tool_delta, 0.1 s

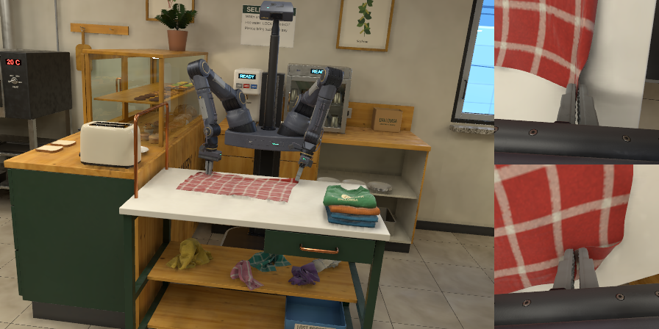R -162 655 2177, -5 100 2, -94 -5 34, 6. L 296 646 2121, -28 94 -20, 14 24 96, 3. Base. Camera 1452, 2 27 96, 100 -6 0

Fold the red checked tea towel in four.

R500502502500500500497 L500500500500500500502 B500500500
